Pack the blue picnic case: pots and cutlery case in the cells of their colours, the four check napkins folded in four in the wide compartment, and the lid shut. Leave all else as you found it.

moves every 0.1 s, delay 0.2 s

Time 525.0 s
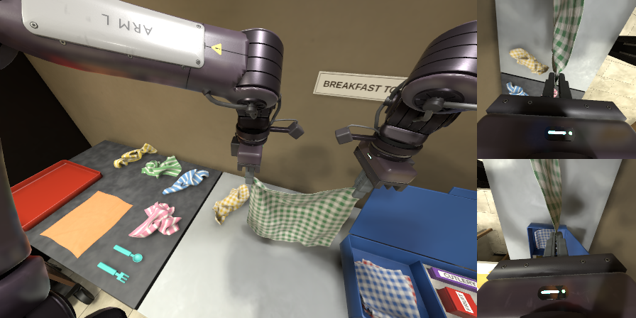C541 R571582310501600500517500599002e608509245 L507582321500600500484500401008e438496286 E512540

hold
hold
hold
hold
hold
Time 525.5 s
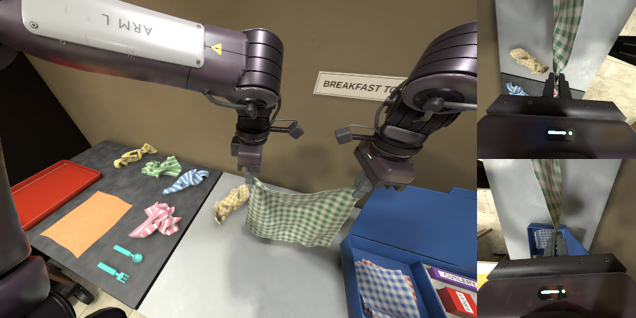C541 R571582310501600500517500599002e608509245 L507582321500600499484500401008e438496286 E512540

hold
hold
R502500508501500500500e495496504 L499500509501501500500
R505500518502500500500e489492506 L499501518502501499500
R505500522503499500500e487491507 L500501522503500499500
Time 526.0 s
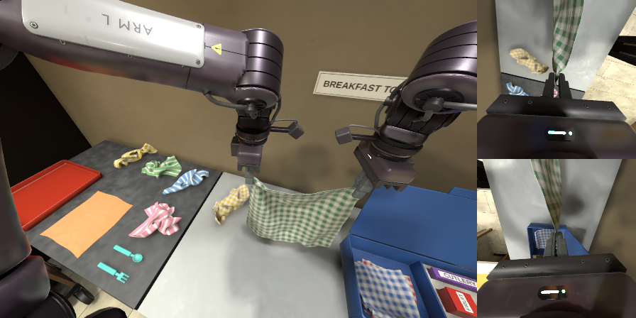C541 R571582310501600500517500599002e608509245 L507582321500600499484500401008e438496286 E512540

R505500522503499500500e489495509 L499501522
R506499521503500500500 L499501521503500500500
R506500520503500500500 L500500520503500499500
R506501520503500499500 L500500521503500499500
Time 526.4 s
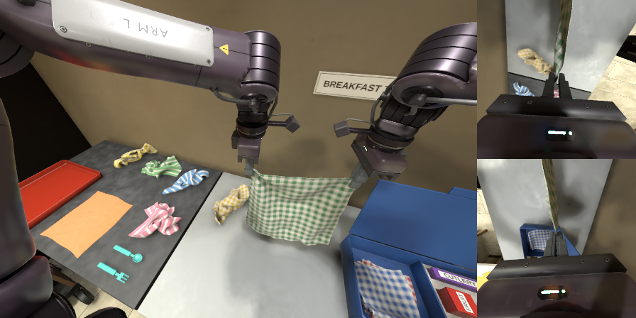C541 R574582319500600503517497599002e604505248 L507582330501600502483503401008e441497287 E512540

R505501521503500499500 L501502521503501500500
R504502522503500499500 L501504522503500499500
R504504523504500499500 L502504523504500499500
R503505523505500499500 L503505524505500499500
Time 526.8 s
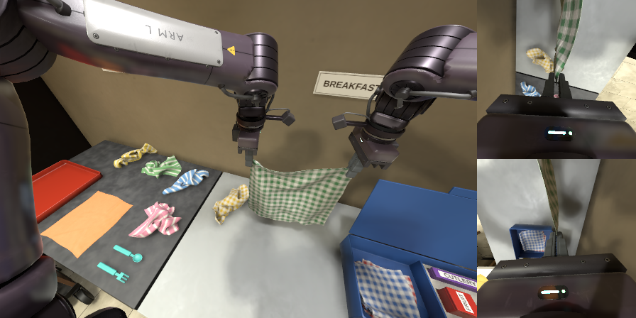C541 R577583329501600507517493598002e601506253 L508583340501600507483507402008e445498290 E512540

R503505523505500499500 L504506523505500499500e509511513
R503507521505500499500 L503506521505500499500e507512513
R502509518505500500500 L502508518505500499500e506513513
R501512511 L501512510e503515513
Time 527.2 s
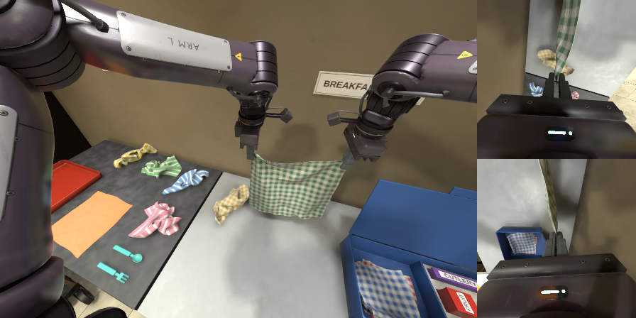C541 R579585340502599513517487598002e599508258 L509585351503599513483513402008e448502293 E512540

R500514503e504512509 L500515502e501513512
R498514494e508512505 L498515494
R497514488 L497514489
R496513485 L496513485
